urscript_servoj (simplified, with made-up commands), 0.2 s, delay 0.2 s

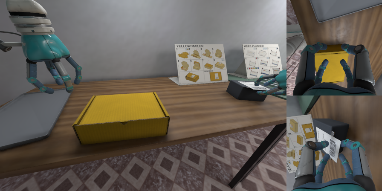R joints 27 98 -58 95 -139 17 112, 479 -639 862, 72 -18 -67, -30 80 -53, 41, tips 0 -27 123, 27 0 123, 0 27 123, -27 0 123. L joints 76 47 -63 104 -101 92 112, 476 161 934, 13 -1 -99, 73 68 9, 52, tips 0 33 123, 33 0 123, 0 -32 123, -33 0 123. Torso joints 416. Base. Head -11 27. Camera 167 -17 1037, 88 -16 -45, -18 -98 0
right: servoj([0.4739, 1.7104, -1.0210, 1.6571, -2.4280, 0.2904, 1.9630])
right: rq_move(173)
right: set_thumb([0.000, -0.027, 0.123])
right: set_index([0.027, 0.000, 0.123])
right: set_middle([0.000, 0.027, 0.123])
right: set_ring([-0.027, 0.000, 0.123])
left: servoj([1.3219, 0.8279, -1.0977, 1.8130, -1.7557, 1.6051, 1.9634])
left: rq_move(151)
left: set_thumb([0.000, 0.033, 0.123])
left: set_index([0.033, 0.000, 0.123])
left: set_middle([0.000, -0.032, 0.123])
left: set_ring([-0.033, 0.000, 0.123])
set_torso([0.416])
set_base([0.000, 0.000, 0.0000])
set_head([-0.1847, 0.4694])

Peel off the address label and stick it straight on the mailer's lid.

right: rq_move(200)
right: set_thumb([0.000, -0.021, 0.123])
right: set_index([0.019, 0.000, 0.123])
right: set_middle([0.000, 0.018, 0.123])
right: set_ring([-0.019, 0.000, 0.123])
left: set_thumb([0.000, 0.032, 0.124])
left: set_middle([0.000, -0.033, 0.123])
left: set_ring([-0.032, 0.000, 0.123])
set_base([0.000, 0.000, -0.0001])
